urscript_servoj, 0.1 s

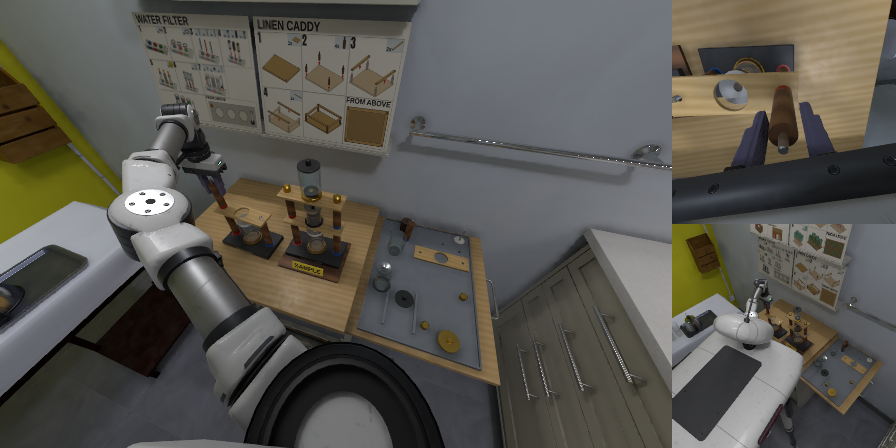R joints -58 102 103 42 72 90 -155, 787 427 223, 0 0 -100, 12 99 1, 34. Torso joints 681. Base. Head 4 47. Camera 249 6 673, 68 5 -73, 7 -100 0
servoj([-1.0192, 1.7870, 1.8001, 0.7279, 1.2610, 1.5787, -2.7051])
rq_move(176)
set_torso([0.681])
set_base([0.000, 0.000, 0.0000])
set_head([0.0706, 0.8203])

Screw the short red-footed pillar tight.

servoj([-1.0191, 1.7874, 1.8023, 0.7269, 1.2588, 1.5781, -2.7468])
rq_move(188)
set_base([0.000, 0.000, 0.0002])
set_head([0.0690, 0.8193])
